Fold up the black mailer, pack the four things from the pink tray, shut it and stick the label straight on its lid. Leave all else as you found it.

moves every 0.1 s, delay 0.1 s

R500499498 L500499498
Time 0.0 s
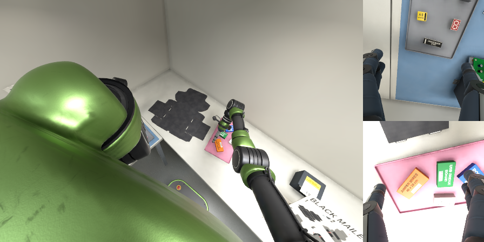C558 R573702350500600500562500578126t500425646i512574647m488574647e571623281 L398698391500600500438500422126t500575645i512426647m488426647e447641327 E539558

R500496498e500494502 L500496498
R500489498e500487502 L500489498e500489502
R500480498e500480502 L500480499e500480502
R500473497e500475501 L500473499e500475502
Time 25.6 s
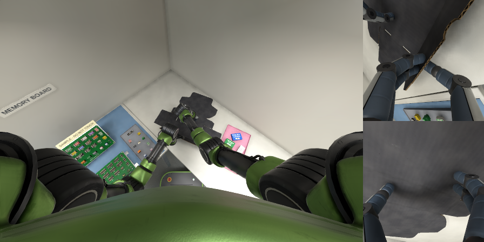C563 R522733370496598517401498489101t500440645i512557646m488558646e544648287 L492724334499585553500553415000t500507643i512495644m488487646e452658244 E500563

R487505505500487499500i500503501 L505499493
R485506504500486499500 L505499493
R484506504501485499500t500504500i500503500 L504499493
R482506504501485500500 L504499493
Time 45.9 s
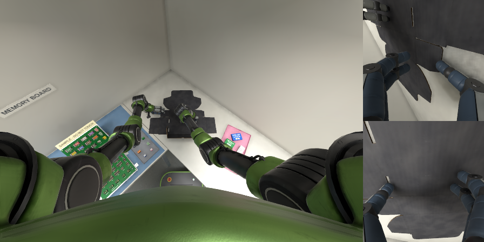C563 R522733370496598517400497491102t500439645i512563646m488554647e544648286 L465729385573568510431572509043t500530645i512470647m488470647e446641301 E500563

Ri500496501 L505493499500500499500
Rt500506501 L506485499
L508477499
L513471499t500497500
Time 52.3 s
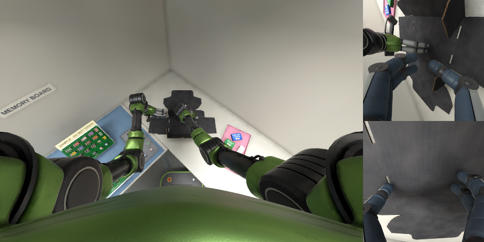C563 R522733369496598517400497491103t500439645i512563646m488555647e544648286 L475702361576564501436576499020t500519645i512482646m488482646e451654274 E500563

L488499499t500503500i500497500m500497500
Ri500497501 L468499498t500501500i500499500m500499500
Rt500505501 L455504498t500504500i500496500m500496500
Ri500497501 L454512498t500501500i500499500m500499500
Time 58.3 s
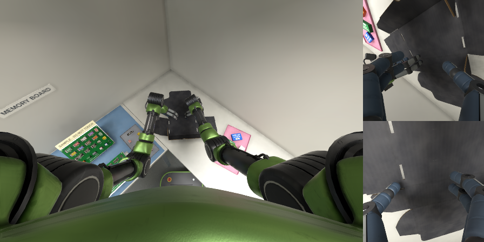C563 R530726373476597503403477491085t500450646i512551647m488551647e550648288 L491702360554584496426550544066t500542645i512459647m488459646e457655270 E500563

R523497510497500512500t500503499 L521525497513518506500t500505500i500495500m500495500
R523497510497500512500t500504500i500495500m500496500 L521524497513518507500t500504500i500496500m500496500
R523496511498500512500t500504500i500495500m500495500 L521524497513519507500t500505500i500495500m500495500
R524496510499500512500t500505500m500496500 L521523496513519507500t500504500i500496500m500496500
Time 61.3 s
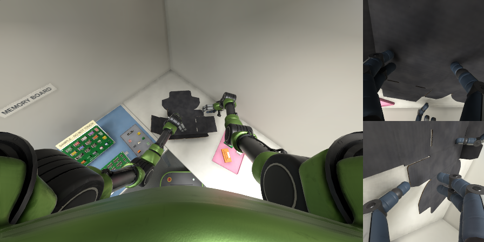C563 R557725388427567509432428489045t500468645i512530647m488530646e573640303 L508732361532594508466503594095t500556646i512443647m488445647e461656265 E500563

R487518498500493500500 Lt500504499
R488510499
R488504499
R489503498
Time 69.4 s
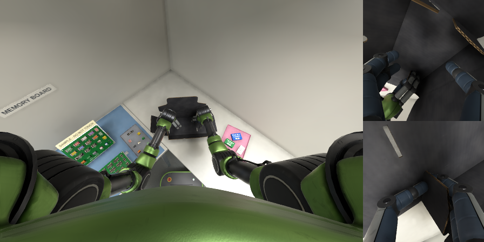C563 R535734368458587525411455510000t500499640i512513647m488511647e558654275 L496715356531595504447514584078t500547646i512452647m488453646e457657259 E500563

L464486498492491502500t500497500i500503500m500503500
L464487499492490502500t500495500i500505500m500505500
L463487499492490501500i500505500m500505500
L462489500492489501500t500495500i500505500m500505500
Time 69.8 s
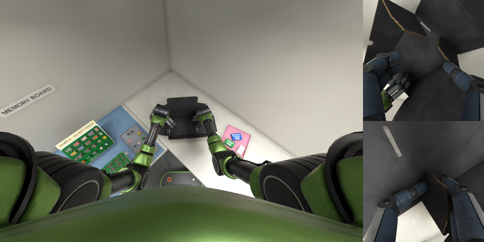C563 R535734368458587525411455510000t500499640i512513647m488511647e558654275 L484710355529596499438520576069t500543646i512456647m488457646e456657259 E500563

L460490500492489500500t500496500i500505500m500505500
L460492499492489500500t500495500i500505500m500505500
L460493498492488499500t500496500i500505500m500505500
L461495497493488498500t500495500i500505500m500505500
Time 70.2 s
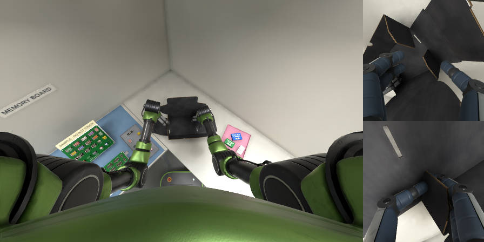C563 R535734368458587525411455510000t500499640i512513647m488511647e558654275 L470706355530595494429527565059t500538646i512461647m488463646e455657262 E500563

L463498496493487497500t500495500i500505500m500505500
L464501496493487496500t500495500i500505500m500505500
L467505495493486495500t500495500i500505500m500505500
L469507494494486494500t500495500i500505500m500505500
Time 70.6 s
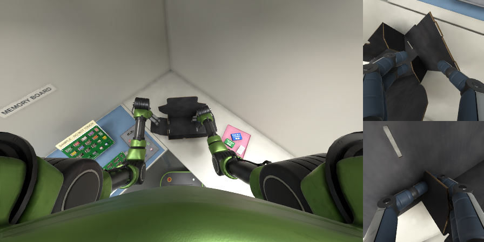C563 R535734368458587525411455510000t500499640i512513647m488511647e558654275 L459705353534594491422533553049t500533646i512466647m488467647e453657264 E500563

L472510493495485493500t500495500i500505500m500505500
L474512492495485492500t500495500i500505500m500505500
L476515491495485491500t500495500i500505500m500505500
L477516491496485490500t500495500i500505500m500505500
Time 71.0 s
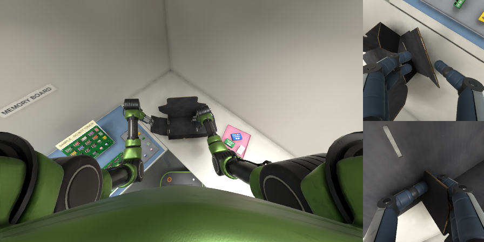C563 R535734368458587525411455510000t500499640i512513647m488511647e558654275 L447708351544589491417544534037t500527646i512472647m488474647e450657265 E500563

L479517490496484490500t500495500i500505500m500505500
L480517491497484489500t500495500i500505500m500505500
L483515491497484488500t500496500i500505500m500505500
L486514492498484487500t500495500i500505500m500505500
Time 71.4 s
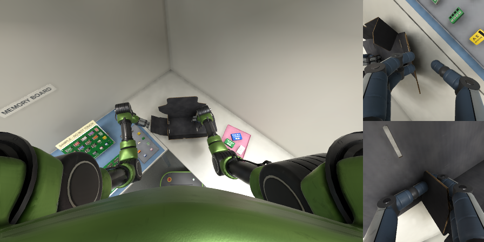C563 R535734368458587525411455510000t500499640i512513647m488511647e558654275 L440713348556583497419556516025t500521646i512478647m488479647e448657264 E500563

L490513494499485487500t500495500i500505500m500505500
L495516495499486488500t500495500i500505500m500505500
L503524497499490493500t500495500i500505500m500505500
L509531499t500497500i500505500m500504500
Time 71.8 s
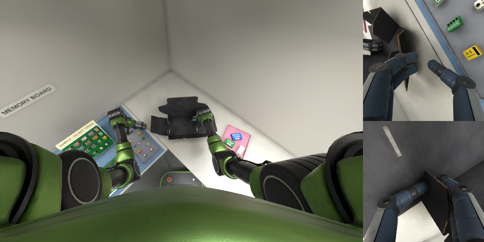C563 R535734368458587525411455510000t500499640i512513647m488511647e558654275 L437717346567574505426567503016t500516646i512483647m488484647e446657263 E500563

L510525500t500496498i500503499m500503499
L506514501500500501500t500491497i500507498m500506498
Lt500500501i500502500m500501500
Lt500502502
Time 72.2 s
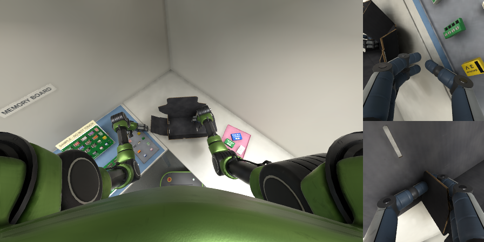C563 R535734368458587525411455510000t500499640i512513647m488511647e558654275 L439726345570571509429570497004t500510644i512488646m488489646e446657263 E500563

Lt500505502
hold
L507500501500499500500t500504499i500497500m500497500
L518501502
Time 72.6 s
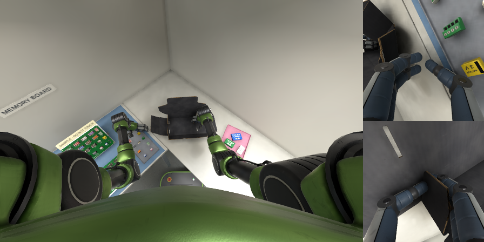C563 R535734368458587525411455510000t500499640i512513647m488511647e558654275 L439727345569572509428570498006t500512646i512489647m488489646e446657263 E500563

L525501502500495499500t500505500i500495500m500494500
L524499500500490500500i500496500
L520497498500485500500t500505500i500494500m500494500
L516495496500482501500t500504500
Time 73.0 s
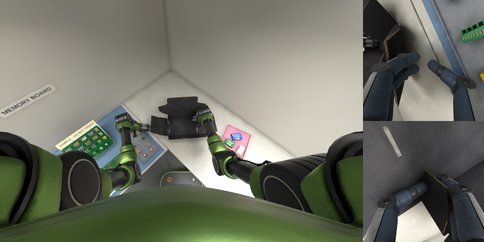C563 R535734368458587525411455510000t500499640i512513647m488511647e558654275 L445727346569571513429570494014t500516645i512485647m488485646e448657261 E500563

L514494495500481501500t500506500i500494500m500494500
L513495494500479501500i500495500
L514495494501478502500t500506500i500492500m500494500
L515496493501477502500i500493500
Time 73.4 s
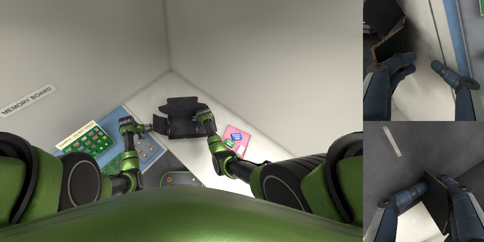C563 R535734368458587525411455510000t500499640i512513647m488511647e558654275 L450725345563572528431569478026t500522646i512479646m488479646e452658252 E500563

L515496492501476502500t500506500i500491500m500494500
L515497492500476502500t500504500i500493500
L515498491500476502500t500505500i500491500m500494500
L516498491500475502500t500504500
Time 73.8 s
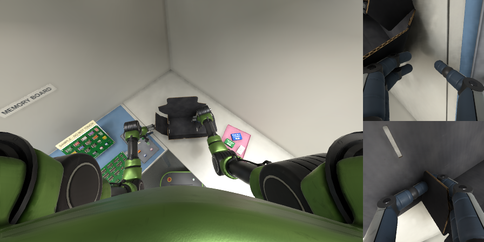C563 R535734368458587525411455510000t500499640i512513647m488511647e558654275 L455724343551573544438567460039t500528646i512471647m488473646e454658242 E500563

L516498491500475502500t500506500i500492499m500495500
L517498492499474501500t500504500m500496500
L517498492499474501500t500506500i500492499m500494500
L518499491498474501500t500504500
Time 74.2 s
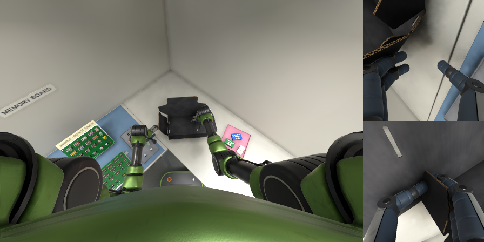C563 R535734369458587525411455510000t500499640i512513647m488510647e558654275 L460723340534575557451566443050t500533646i512464646m488468646e454657233 E500563

L519499492498474501500t500506500i500491500m500494500
L520499492498475501500t500504500i500492501
L520499493498475501500t500506500i500491501m500494500
L521499494496476501500t500504500m500496500
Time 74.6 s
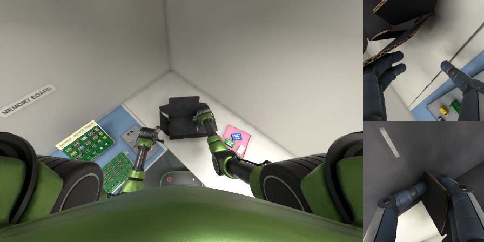C563 R536733369458587525411455510000t500498640i512512647m488510647e559654275 L465722337515576563471565430062t500539646i512458646m488462646e451657230 E500563

R498511499 L521499495495477501500t500506500i500492500m500494500
L522499497494477500500t500504500
L523499497494478500500t500506500i500492499m500494500
L524498497494478501500t500504500i500494499
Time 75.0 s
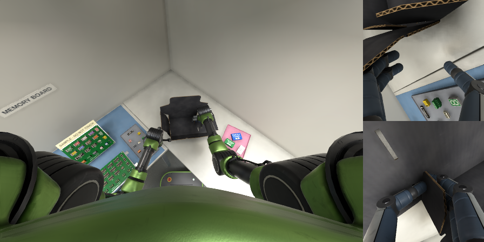C563 R536733369458587525412454510000t500498640i512511646m488509647e559654275 L471722334498578562494562422074t500545646i512451647m488457646e449657232 E500563

L528497499496478501500t500505500i500493499m500495500
L533496502500478502500i500496499m500496500
L533495506501482503500t500501500i500500499m500499500
L529494511i500503500
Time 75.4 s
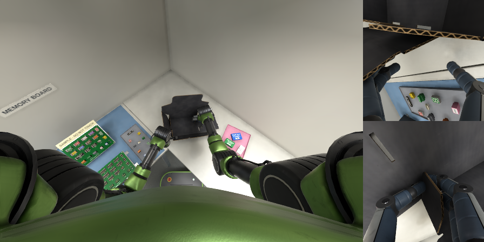C563 R536732369458587525412454510000t500496641i512510645m488509647e559654276 L478721332484580557516559421084t500550646i512445646m488452647e448657237 E500563

L521493515498496502500t500496500i500506501m500504500
L514494516496501502500i500507501
L510495516494504502500t500495500i500506501m500505500
L507496517493505502500t500496500i500505500m500504500
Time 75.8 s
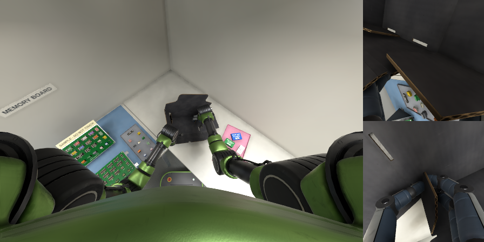C563 R536732370458587525412454510000t500495642i512510644m488508647e559654276 L484719334479580557523560424080t500548646i512449646m488453647e450658243 E500563

L506496518493507502500t500495500i500505500m500505500
L506497519494509502500t500495500i500505500m500505500
L505498519495510502500t500495500i500505500m500505500
L505498519495511502500t500495500i500505500m500505500
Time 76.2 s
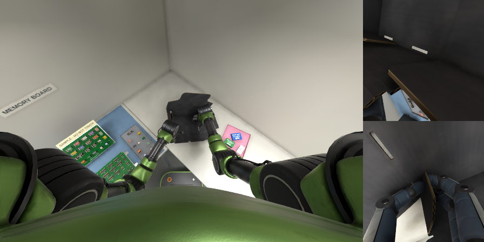C563 R536731370457587525412454511000t500494642i512510644m488507646e559654276 L485718338483582554518557420070t500543646i512455647m488458647e452658247 E500563

L507500519494514504500i500505500m500504500
L512502518492520506500i500505500
L515504515492521506500i500505500
L518504513492517504500
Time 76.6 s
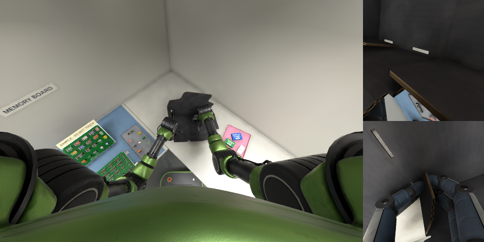C563 R537731371458587526412454511000t500493642i512510643m488506646e560654277 L485717342487583554505555416061t500538646i512457646m488463647e455658250 E500563

Li500505501
Lt500497500i500499502m500502500
Lt500499500i500494503m500501500
Li500491503
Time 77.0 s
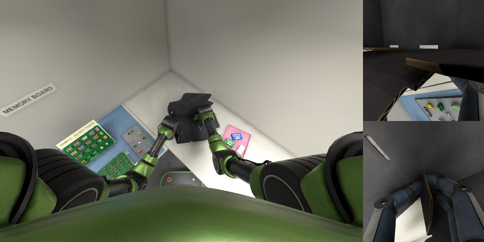C563 R538731371459587526411455511000t500492642i512507643m488505646e560654277 L486718342491585553495552415053t500537646i512471644m488464647e455658252 E500563

L514504510495506503500t500501500i500488504m500499500
L516507510492515506500i500486504
L518510509489525510500t500503500i500482504m500497500
L518511507487531511500i500480503
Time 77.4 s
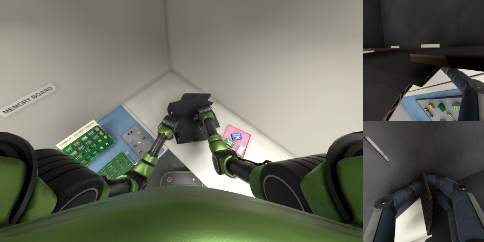C563 R538731371459588526411456510000t500492643i512507643m488505646e560654277 L486718342492585552491551415051t500537646i512472645m488464647e456658252 E500563

L517511505488532510500i500477503
L513509502488532508500t500504500i500475501m500497500
L510508501488532506500t500502500i500474501
L504506504488535505500t500504500i500468499m500496500
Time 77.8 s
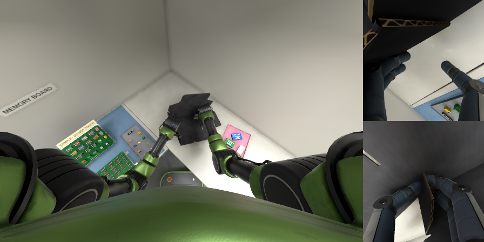C563 R538731372460588527411456511000t500491643i512507644m488504645e560654277 L487720340499587549461545420056t500540646i512471647m488462647e455658252 E500563

L500505508489537504500t500501500m500498500
L499503513490539503500t500502500i500465497
L499502517492538502500t500498500m500502500
L501501519494534501500i500465496
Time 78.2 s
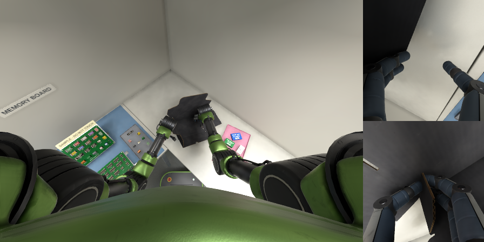C563 R537731371460588526411456510000t500492642i512507644m488505645e558654276 L485721339515591538431537437061t500542646i512469648m488459647e454658251 E500563

L503501519495530500500t500496500i500481499m500503500
L506500519496525499500i500489499
L508501519496522499500t500496500i500496499m500500501
L509502519496519501500i500498499m500498500
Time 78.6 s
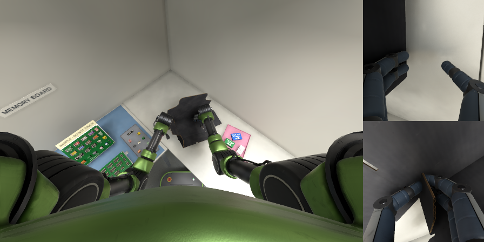C563 R538731371460588526411456510000t500492642i512507644m488505645e559654276 L484721343527593525414535464053t500539646i512469647m488469646e455658255 E500563

L510504520495519505500t500496500i500496500m500495501
L510509519494519512500t500495500i500494501
L511514518492518517500i500496501m500492502
L511517515493513518500t500495500
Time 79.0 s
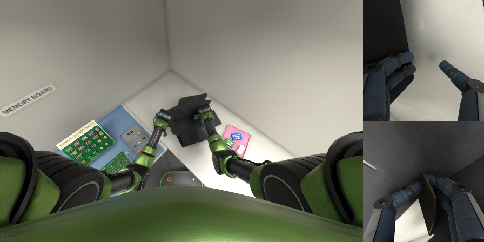C563 R538731371460588527411456510000t500491642i512507644m488505645e559654277 L484722347531594516407533483040t500535646i512476645m488481644e458657260 E500563

L512521513493507519500t500497499i500501500m500496502
L512523511492502519500t500490497i500507499m500500501
L510518510494500517500t500485496i500509498m500503499
L508509507t500482495i500512498m500502499
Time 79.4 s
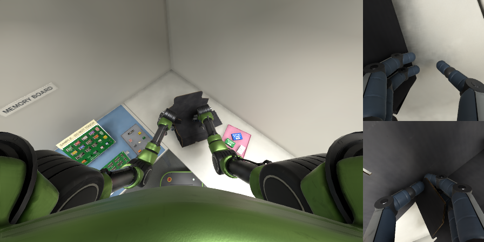C563 R537732371460588527411456511000t500493642i512511647m488506645e560654276 L485727349520597510402521493029t500530645i512479645m488489644e461656265 E500563

L504504504497500506500t500488497i500509498m500498500
L502499503498500502500t500495500i500503500m500492503
L500498503498500500500t500506505i500493504m500483506
L499497503498500499500t500506505i500493504m500482506
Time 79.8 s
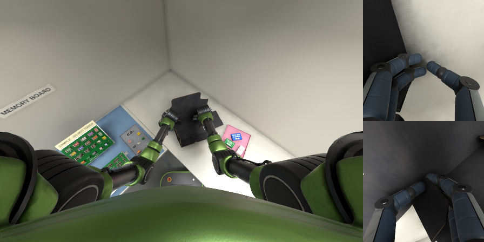C563 R536733370460587527411456511000t500494641i512513648m488505645e558654275 L483729348516598508402516493003t500513641i512489643m488498641e460656266 E500563

L498496503499500498500t500503503i500497502m500487504
L498495503499500497500i500501500m500494502
L497495502499500496500t500495498i500505498m500502499
L497495502499500496500t500489496i500509497m500507498
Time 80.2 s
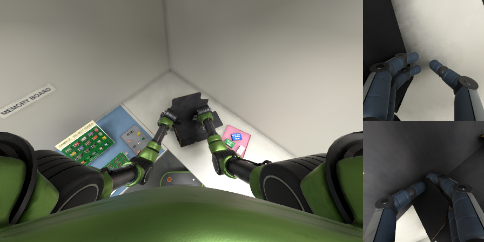C563 R536733369459587526411455511000t500495641i512513648m488506645e558654275 L483729348519598508402519493015t500518645i512484647m488489646e460656265 E500563

L497497502500500496500t500488495i500510497m500510497
L497498502500500496500t500485493i500513495m500511495
L497499501t500489495i500510496m500510496
L497500500500500497500t500490496i500509497m500509497
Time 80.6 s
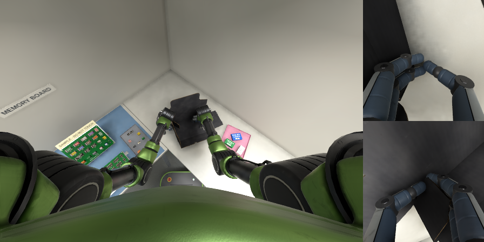C563 R536734369459588526411456511000t500496641i512513648m488507646e558654274 L482728349524597508403524493000t500507641i512494643m488499643e459656264 E500563

L498501500t500497499i500502500m500505499
L499503499499500502500t500502502i500497502m500500501
L500504499499500507500t500507504i500494503m500497502
L501505500499500510500m500497502
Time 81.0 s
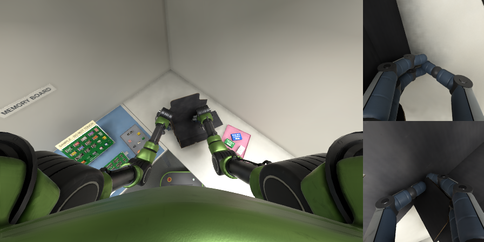C563 R535734369459588526411456511000t500496641i512514648m488507646e558654274 L481728349526596508404526493000t500506641i512497643m488499644e458656264 E500563

L502505500499499511500t500504502
Lt500493497i500505498m500505498
L501501500500500505500t500484492i500512495m500511494
Lt500481490i500515493m500513493
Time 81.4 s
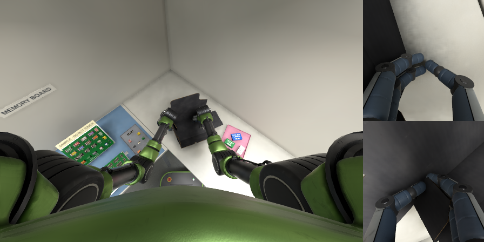C563 R536734369459588526411456511000t500496641i512514648m488507646e558654274 L481729349515599507402516492000t500511644i512492645m488499645e460656267 E500563

L500500500t500487494i500510496m500511495
Lt500495498i500503499m500505498
Lt500502501i500498501m500501500
Lt500506503i500495503m500497502
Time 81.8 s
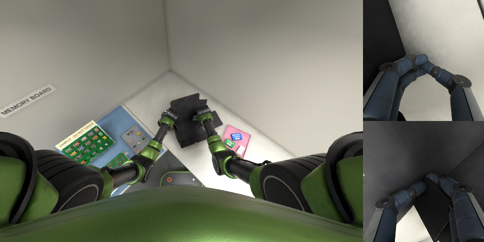C563 R535734369459588526411456511000t500496641i512514648m488507646e558654274 L481729349513599507401514492000t500505642i512499643m488501644e461656267 E500563

L497499498500499496500t500505502i500495502m500496501
L491498494501498490500t500504502i500494502m500493501
L486497490501497484500t500506501i500492501m500488501
L484496487502496480500t500505501i500493501m500488501
